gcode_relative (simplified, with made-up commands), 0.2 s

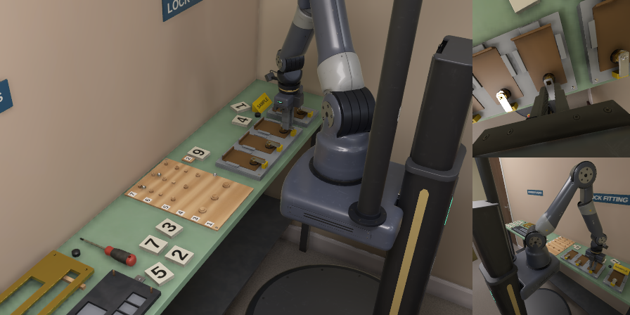R 313 -250 45, -3 -2 -100, -6 -100 2, 15. Base. Camera -260 1253 1008, 37 -74 -57, -89 -46 2

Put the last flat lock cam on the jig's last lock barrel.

G91 G1 X0.7 Y1.9 Z-2.2 A-2.9 B3.0 C-0.2 S0.0
